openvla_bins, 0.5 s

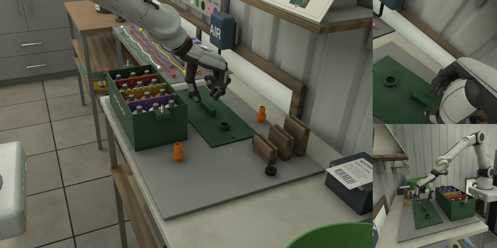R 63 -93 1164, 5 84 54, 91 -26 31, 36, tips 21 37 177, 34 95 178, 9 95 178, -14 57 94, -30 56 85. Base. Camera 612, 0 -85 -52

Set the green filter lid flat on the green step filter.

132 131 134 128 127 126 68 128 128 128 128 128 128 128 128 128 128 128 128 128 128 128 128 128 128
